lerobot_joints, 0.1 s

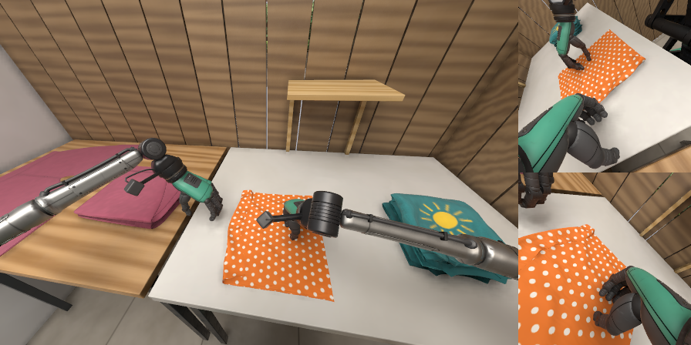R joints 78 39 -84 120 37 -77 69, 475 -21 815, -1 1 -100, 97 24 0, 27, tips 15 26 124, 21 68 125, 4 68 125, -12 68 122, -28 70 109. L joints 60 62 -48 102 97 -82 -57, 474 247 844, -1 15 -99, -3 99 15, 56, tips 15 -11 125, 21 -83 125, 4 -82 125, -13 -83 122, -28 -85 109. Torso joints 191. Base. Camera 175 14 1250, 78 13 -61, 15 -99 -3
{"right_j1.pos": 77.8, "right_j2.pos": 38.6, "right_j3.pos": -83.5, "right_j4.pos": 119.5, "right_j5.pos": 36.6, "right_j6.pos": -76.5, "right_j7.pos": 69.2, "right_grip.pos": 28, "right_thumb_x.pos": 14.8, "right_thumb_y.pos": 26.1, "right_thumb_z.pos": 124.3, "right_index_x.pos": 20.9, "right_index_y.pos": 67.5, "right_index_z.pos": 125.3, "right_middle_x.pos": 3.8, "right_middle_y.pos": 67.6, "right_middle_z.pos": 125.1, "right_ring_x.pos": -12.1, "right_ring_y.pos": 67.8, "right_ring_z.pos": 121.9, "right_little_x.pos": -27.8, "right_little_y.pos": 69.9, "right_little_z.pos": 109.1, "left_j1.pos": 60.1, "left_j2.pos": 62.2, "left_j3.pos": -48.3, "left_j4.pos": 101.7, "left_j5.pos": 97.3, "left_j6.pos": -81.8, "left_j7.pos": -56.5, "left_grip.pos": 58, "left_thumb_x.pos": 14.8, "left_thumb_y.pos": -11.5, "left_thumb_z.pos": 124.6, "left_index_x.pos": 20.5, "left_index_y.pos": -82.5, "left_index_z.pos": 124.8, "left_middle_x.pos": 4.1, "left_middle_y.pos": -82.3, "left_middle_z.pos": 125.1, "left_ring_x.pos": -12.7, "left_ring_y.pos": -83.0, "left_ring_z.pos": 121.6, "left_little_x.pos": -27.9, "left_little_y.pos": -84.7, "left_little_z.pos": 109.0, "t1.pos": 191.3, "forward.pos": 0.0, "left.pos": 0.0, "turn_left.pos": 0.0}

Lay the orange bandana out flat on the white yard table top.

{"right_j1.pos": 76.5, "right_j2.pos": 38.5, "right_j3.pos": -84.8, "right_j4.pos": 118.1, "right_j5.pos": 35.5, "right_j6.pos": -74.9, "right_j7.pos": 69.4, "right_grip.pos": 27, "right_thumb_x.pos": 14.7, "right_thumb_y.pos": 26.2, "right_thumb_z.pos": 124.3, "right_index_x.pos": 20.9, "right_index_y.pos": 67.4, "right_index_z.pos": 125.3, "right_middle_x.pos": 3.8, "right_middle_y.pos": 66.7, "right_middle_z.pos": 125.1, "right_ring_x.pos": -12.1, "right_ring_y.pos": 67.9, "right_ring_z.pos": 121.9, "right_little_x.pos": -27.8, "right_little_y.pos": 70.1, "right_little_z.pos": 109.1, "left_j1.pos": 59.5, "left_j2.pos": 61.7, "left_j3.pos": -50.0, "left_j4.pos": 100.4, "left_j5.pos": 96.9, "left_j6.pos": -80.4, "left_j7.pos": -57.6, "left_grip.pos": 59, "left_thumb_x.pos": 14.9, "left_thumb_y.pos": -11.5, "left_thumb_z.pos": 124.6, "left_index_x.pos": 20.5, "left_index_y.pos": -82.4, "left_index_z.pos": 124.8, "left_middle_x.pos": 3.9, "left_middle_y.pos": -82.9, "left_middle_z.pos": 125.4, "left_ring_x.pos": -12.7, "left_ring_y.pos": -83.0, "left_ring_z.pos": 121.5, "left_little_x.pos": -27.8, "left_little_y.pos": -84.8, "left_little_z.pos": 109.0, "t1.pos": 200.9, "forward.pos": 0.1, "left.pos": 0.0, "turn_left.pos": 0.0}
